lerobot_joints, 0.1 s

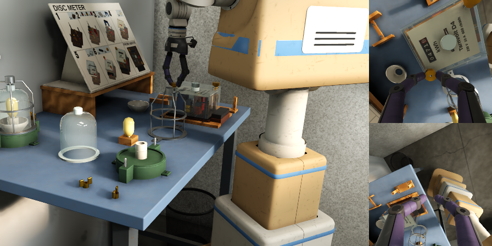R joints 125 24 -108 127 -69 23 -3, 302 -178 230, 0 0 -100, -96 -27 0, 15, tips 0 -16 146, 0 15 147. L joints 115 4 -133 94 -47 22 -163, 405 135 125, 0 0 -100, -95 -30 0, 19, tips 0 18 145, 0 -17 146. Torso joints 565. Base. Camera -777 726 413, 84 -45 -31, -46 -89 5
{"right_j1.pos": 124.8, "right_j2.pos": 24.1, "right_j3.pos": -107.8, "right_j4.pos": 126.8, "right_j5.pos": -68.7, "right_j6.pos": 22.7, "right_j7.pos": -3.5, "right_grip.pos": 12, "right_thumb_x.pos": 0.0, "right_thumb_y.pos": -16.0, "right_thumb_z.pos": 145.9, "right_index_x.pos": 0.0, "right_index_y.pos": 15.5, "right_index_z.pos": 146.7, "left_j1.pos": 115.2, "left_j2.pos": 3.6, "left_j3.pos": -133.3, "left_j4.pos": 94.0, "left_j5.pos": -47.2, "left_j6.pos": 21.8, "left_j7.pos": -163.1, "left_grip.pos": 15, "left_thumb_x.pos": 0.0, "left_thumb_y.pos": 18.0, "left_thumb_z.pos": 145.4, "left_index_x.pos": 0.0, "left_index_y.pos": -17.3, "left_index_z.pos": 145.8, "t1.pos": 564.9, "forward.pos": 0.0, "left.pos": 0.0, "turn_left.pos": 0.0}

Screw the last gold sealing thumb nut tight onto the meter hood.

{"right_j1.pos": 124.8, "right_j2.pos": 24.1, "right_j3.pos": -107.8, "right_j4.pos": 126.8, "right_j5.pos": -68.7, "right_j6.pos": 22.7, "right_j7.pos": -3.5, "right_grip.pos": 12, "right_thumb_x.pos": 0.0, "right_thumb_y.pos": -16.8, "right_thumb_z.pos": 145.9, "right_index_x.pos": 0.0, "right_index_y.pos": 15.3, "right_index_z.pos": 146.7, "left_j1.pos": 115.5, "left_j2.pos": 3.6, "left_j3.pos": -133.6, "left_j4.pos": 94.3, "left_j5.pos": -46.8, "left_j6.pos": 21.9, "left_j7.pos": -164.8, "left_grip.pos": 4, "left_thumb_x.pos": 0.0, "left_thumb_y.pos": 14.0, "left_thumb_z.pos": 144.4, "left_index_x.pos": 0.0, "left_index_y.pos": -12.3, "left_index_z.pos": 144.9, "t1.pos": 564.9, "forward.pos": 0.1, "left.pos": 0.0, "turn_left.pos": 0.0}
